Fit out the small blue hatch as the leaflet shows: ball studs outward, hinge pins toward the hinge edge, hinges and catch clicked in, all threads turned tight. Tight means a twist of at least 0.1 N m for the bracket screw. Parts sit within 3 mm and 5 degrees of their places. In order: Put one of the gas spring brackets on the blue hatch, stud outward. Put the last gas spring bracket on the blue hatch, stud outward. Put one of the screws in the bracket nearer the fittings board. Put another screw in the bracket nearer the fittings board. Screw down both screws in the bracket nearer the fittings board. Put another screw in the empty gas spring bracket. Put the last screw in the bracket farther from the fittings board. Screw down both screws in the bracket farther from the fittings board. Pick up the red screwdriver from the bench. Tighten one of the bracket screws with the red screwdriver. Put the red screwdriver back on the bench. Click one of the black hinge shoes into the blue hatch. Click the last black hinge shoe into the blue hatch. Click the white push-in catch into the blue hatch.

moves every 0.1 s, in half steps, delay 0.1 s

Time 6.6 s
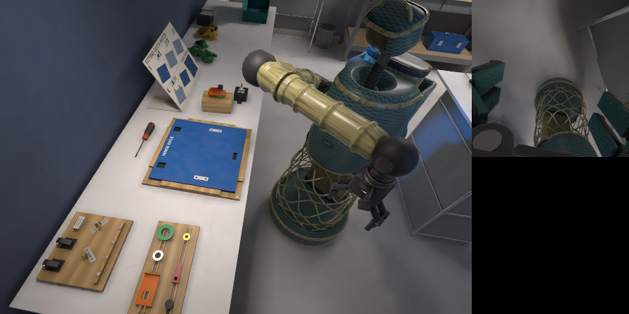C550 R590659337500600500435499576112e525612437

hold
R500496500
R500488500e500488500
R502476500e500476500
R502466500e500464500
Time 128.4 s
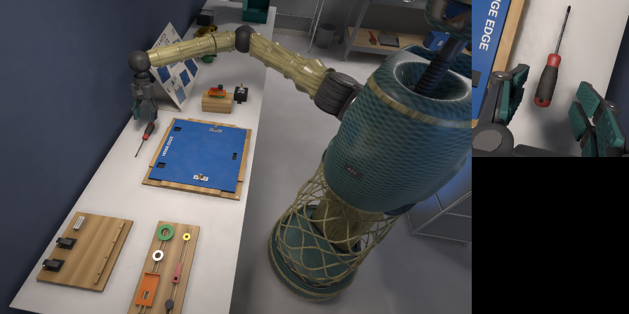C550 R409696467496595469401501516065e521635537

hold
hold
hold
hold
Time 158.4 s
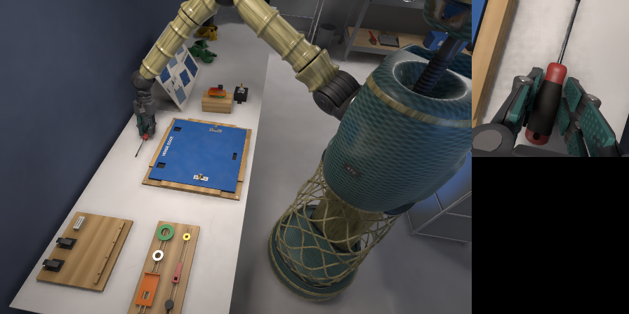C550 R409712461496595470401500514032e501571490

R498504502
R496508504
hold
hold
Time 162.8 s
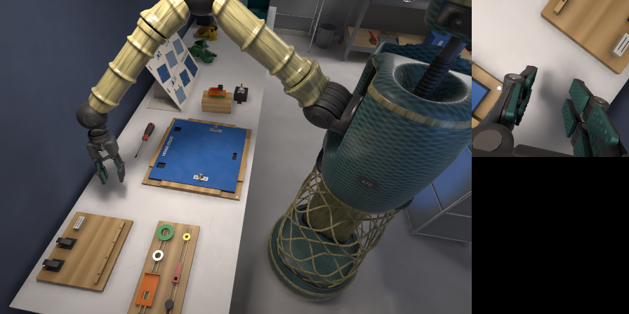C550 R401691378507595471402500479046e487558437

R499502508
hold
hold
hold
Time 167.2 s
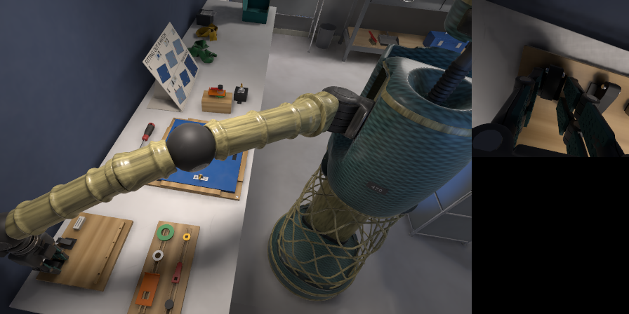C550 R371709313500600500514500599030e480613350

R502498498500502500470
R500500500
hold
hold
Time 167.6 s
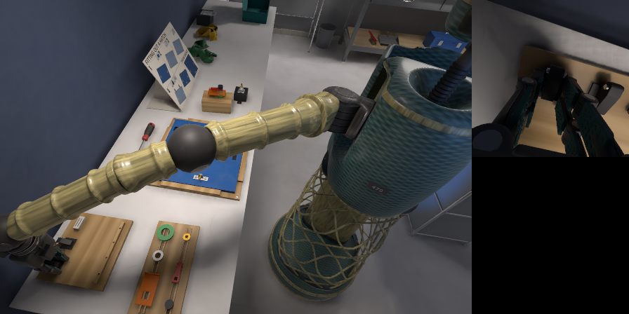C550 R371709313500600500515500599019e480614350

hold
hold
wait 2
R502486500
R502468500
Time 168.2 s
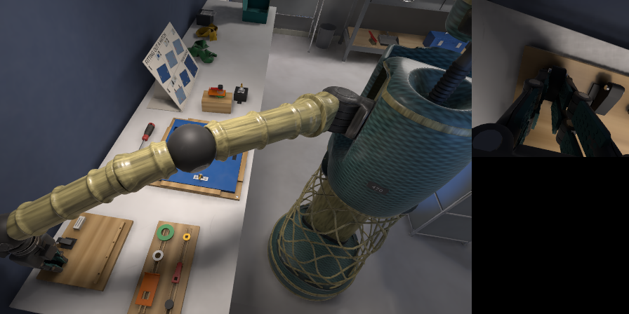C550 R371709313500600500515500599015e480614350

R504442504
R509426511e512444497
R519434530
R529456553
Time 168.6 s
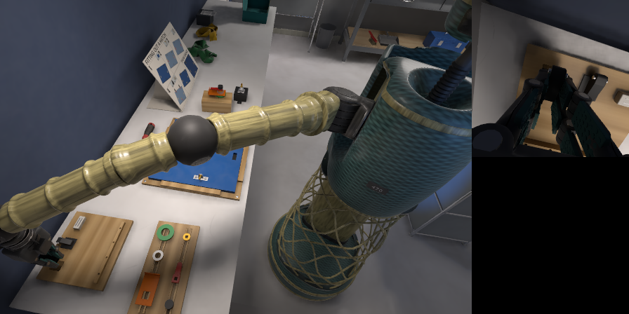C550 R372699314500600499515501599015e482605350

R538478582
R548492601
R554498608
R556500610e523422532
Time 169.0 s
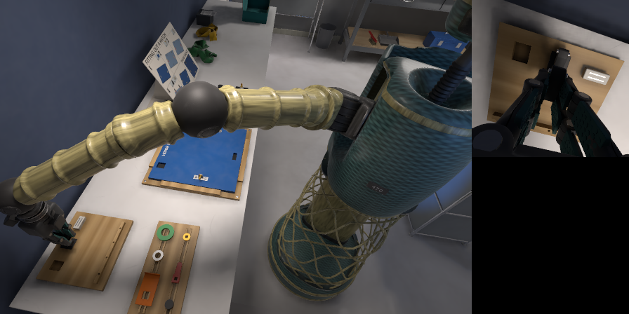C550 R380693330500600499515501599015e487584354

R556500610
R555500612
R553500612
R553500614
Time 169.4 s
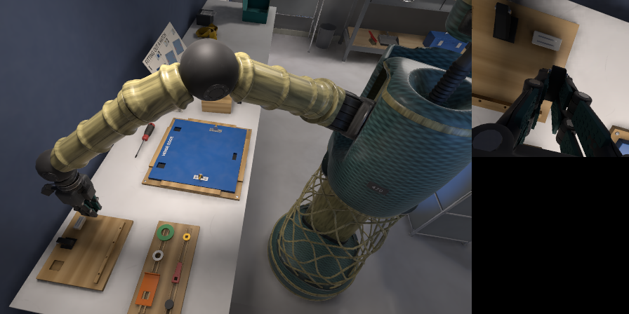C550 R392694354499600499515501599015e491567363

R553500612
R553498612
R555500612
R555500612
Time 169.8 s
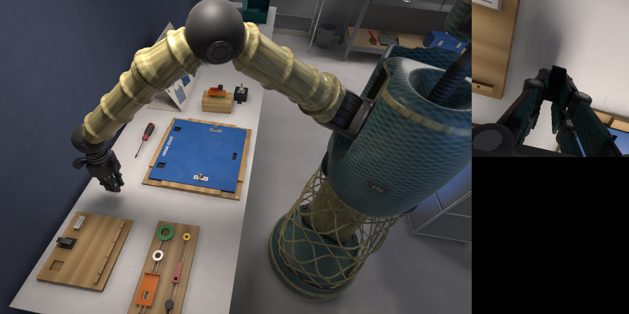C550 R404694379500600499515501599015e493556377

R553500612e511466555
R553500612e510470557
R551500612e510472563
R553500614e511474569
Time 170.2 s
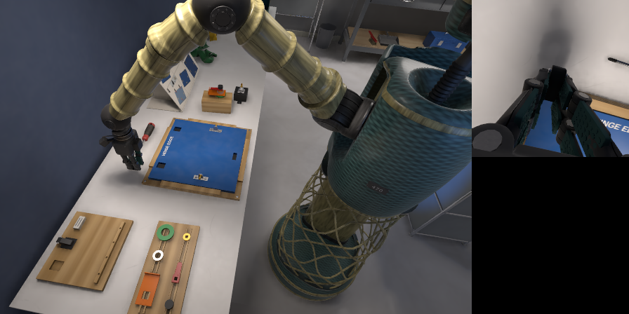C550 R416695403500600499515501599015e496547391

R555500614e511476571
R553498612e513478570
R553498612502502500500e513480572
R552500610
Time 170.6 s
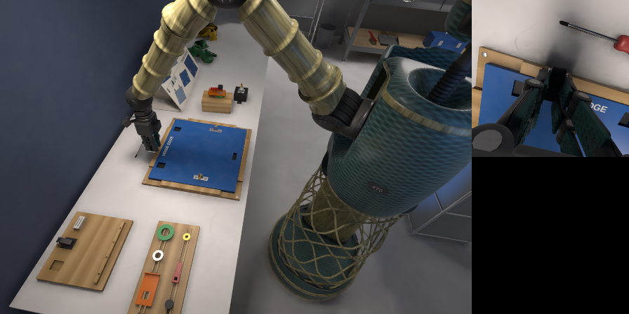C550 R427695428500600499515501599015e498542408

R547500599
R540502582
R527508555
R513514529
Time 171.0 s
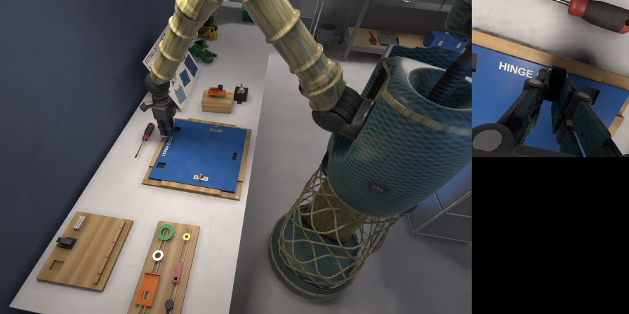C550 R438696449500600499516501599015e501539424

R505510511
R502504502
hold
hold
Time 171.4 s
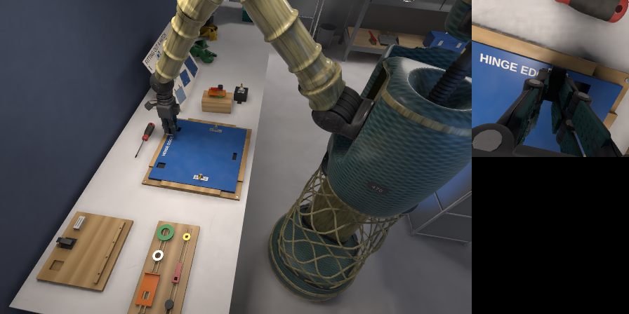C550 R439698453500600500516500599015e501540426

hold
hold
R500498498
R504494496
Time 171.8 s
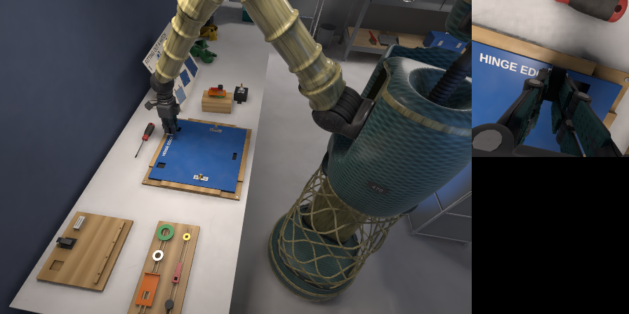C550 R439698453500600500516500599015e501540426

R507492493
hold
R504496496
hold
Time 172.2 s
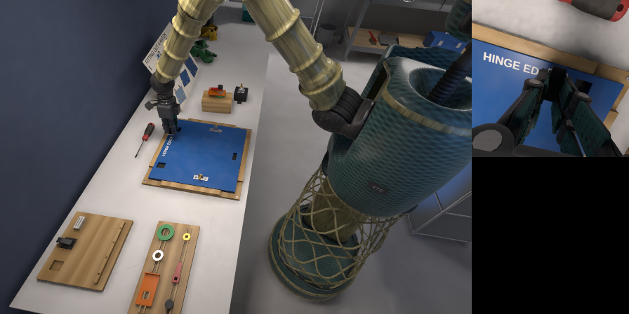C550 R440697452500600500516500599015e501539425

hold
R502500504
R505502509498500504500
R510506519495500506500
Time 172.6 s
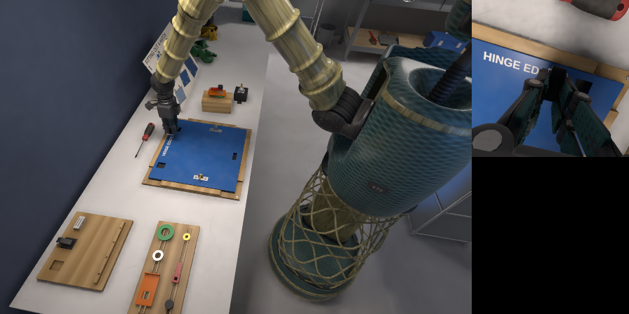C550 R440697453500600500516500599015e502539427

R513508529493500507500e509498547
R514510538493500509500e511500553
R514510538493500511500e514500560
R517510536493500511500e514502558
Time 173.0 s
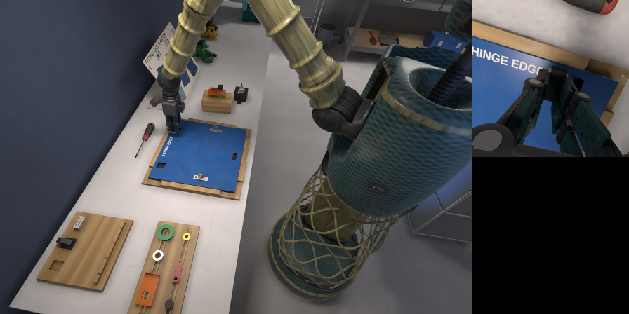C550 R443699460494600495516506599015e504539439

R515508532493500509500e513502548
R510506523495500508500e509502533
R507504513e502502516
R503504506e498504502
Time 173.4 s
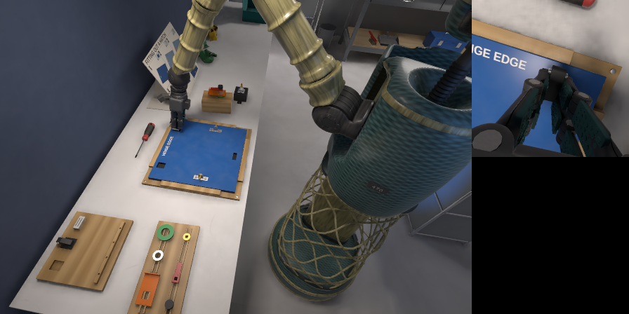C550 R445701465487599490515512598015e506539447

R502506500e493506493
R500508498e491506491
R500508498e491506493
R506504503e495502493
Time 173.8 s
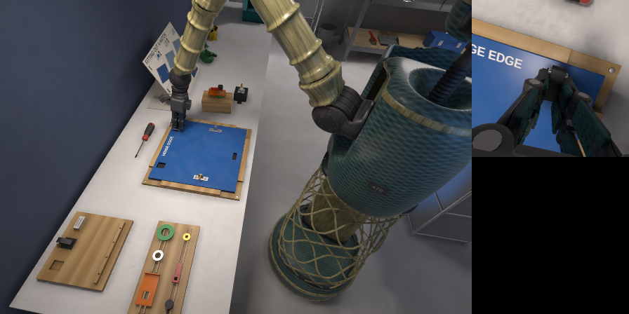C550 R445703466487599490515512598015e504541446

R508500505e495500485
R506500503505500492500e479506450
R502502496512500485500
R499504492514500481500
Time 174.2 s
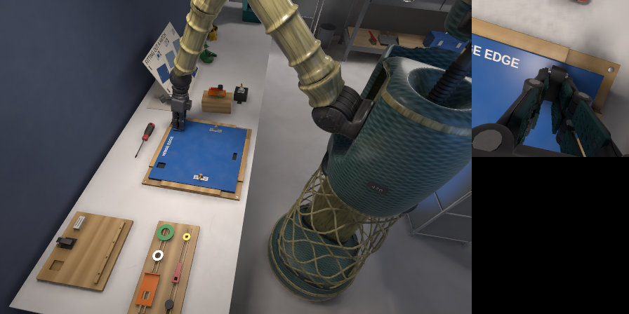C550 R446704467488599491515511598015e503541442

R497506492514502483500
R498512496507502491500e468526439
R498516498e480518478
Re490510501
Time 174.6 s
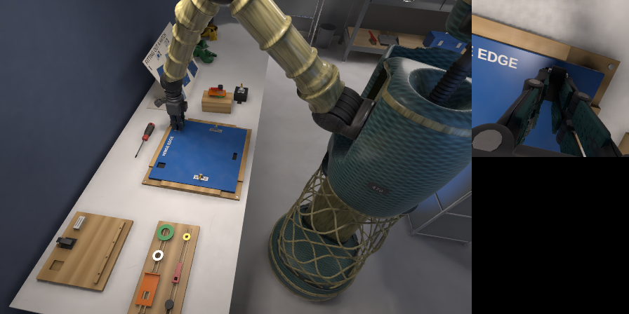C550 R445704466500600500517500599015e494546421

R500518500500500500500
hold
hold
R500508498495500510500
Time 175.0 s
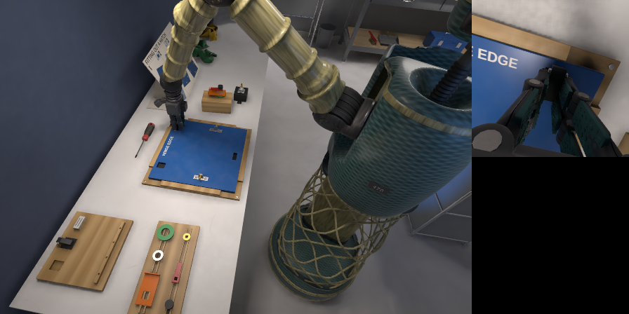C550 R445704466501600500517500599015e493546420

R500498498488500515500
R500490500484500519500e543470595
R502484502484500517500e541476578
R504486500491500511500e520486538
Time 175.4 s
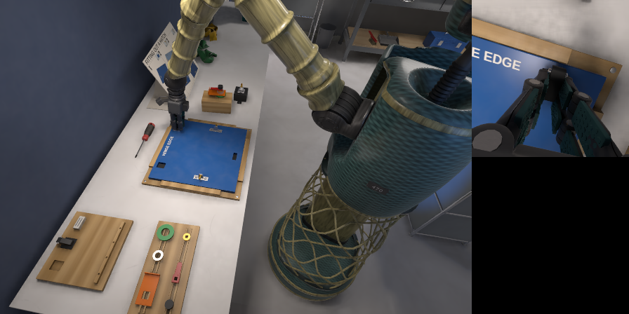C550 R445704466492599494516508598015e499542432

R502496496e500498504
R502504496e489508491
R504508498e487512491
R510504505e492508495
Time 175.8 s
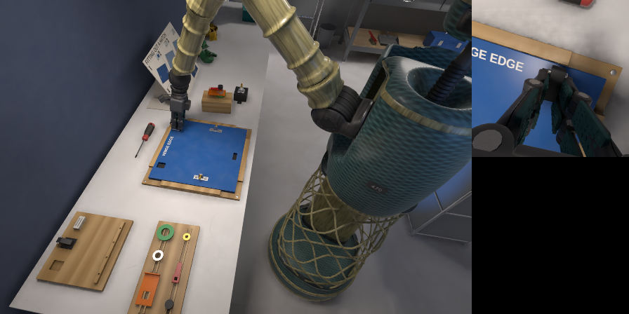C550 R445703466487599490516512598015e501541436

R513500509502500498500e493504489
R506502505507500493500e479512452
R496504498511500487500
R493504491514500483500
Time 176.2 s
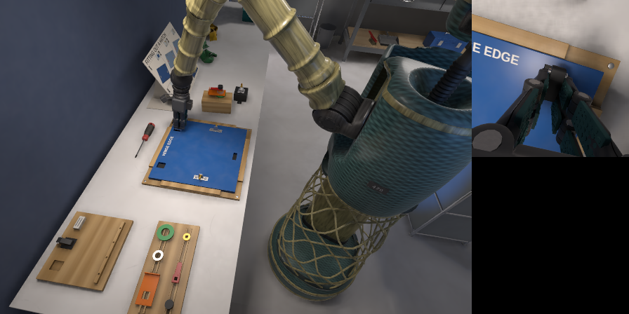C550 R447704467489599492516510598015e499542431

R493506491512500483500
R496512496507500491500e472532439
R498516498e480524474
R498518498e488514495
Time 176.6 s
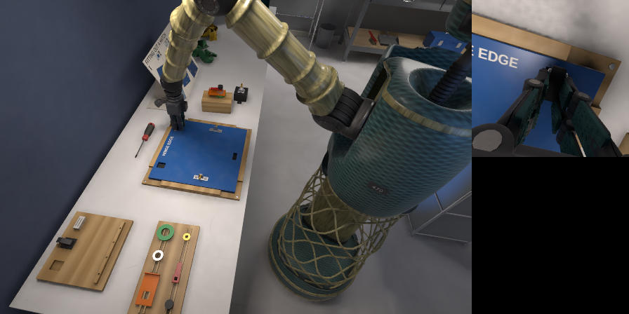C550 R445704466500600500516500599015e491550411

R498518498500500500500e494510503
Re495508508
hold
R498516498
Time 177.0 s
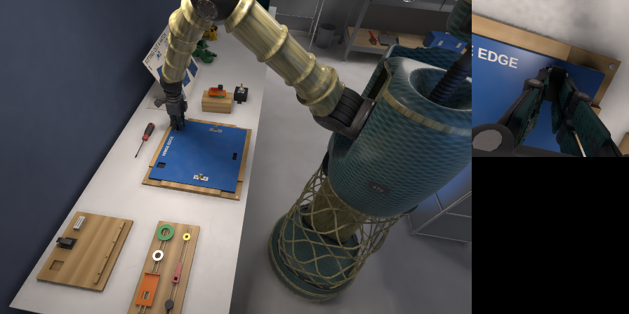C550 R445704466501600500516500599015e490550409

R498508498495500508500
R498498498488500515500
R500490500484500519500
R502482502484500519500e538464586
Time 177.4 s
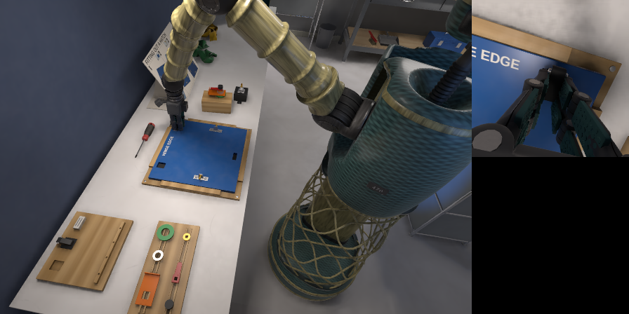C550 R445704465496600497516504599015e493547416

R502486498e520482540
R502498496498500504500e500500504
R502506496
R504506500
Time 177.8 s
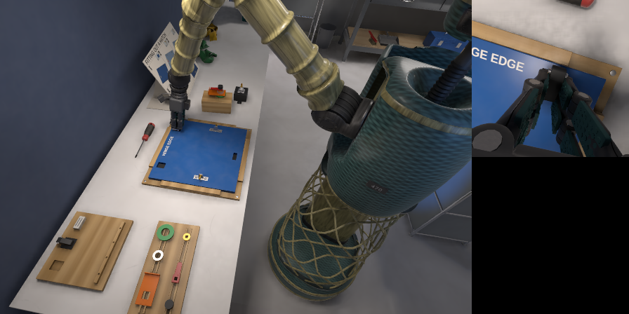C550 R445703466487599489515512598015e498543427

R511504507e496504504
R515502512502500500500e495504493
R508504505507500493500e482514454
R500504496512500485500e468530415
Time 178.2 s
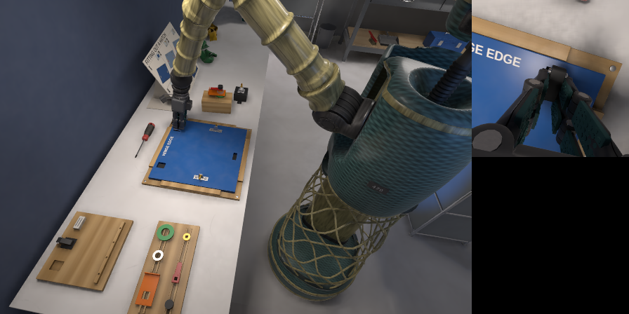C550 R447704467487599490515512598015e497544427

R495504491514500483500
R493506491512500485500
R494512495507500491500
R494516497
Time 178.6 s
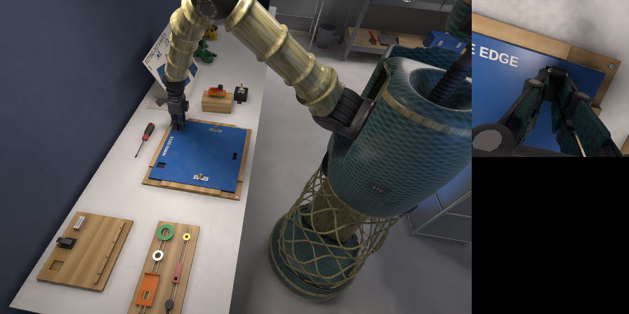C550 R446704466500600500516500599015e489552405

R496518498
hold
hold
R496502498498500500500
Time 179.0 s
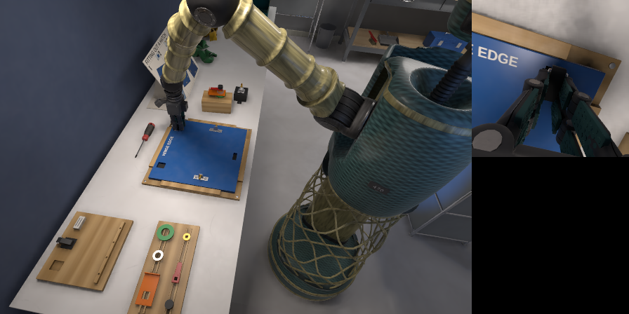C550 R446704466500600500516500599015e489552405

R494488499496500498500
R496482500492500495500e500500502
R502486500490500495500e495504508
R504490500488500495500e494506518
